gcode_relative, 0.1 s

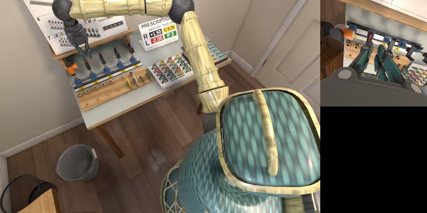R 791 -422 195, 0 0 -100, -72 -70 0, 16. Base. Camera 232 148 817, 14 -49 -86, -97 -26 -1

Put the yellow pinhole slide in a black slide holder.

G91 G1 X-21.8 Y0.0 Z-6.7 A0.0 B0.0 C0.0 S19.0
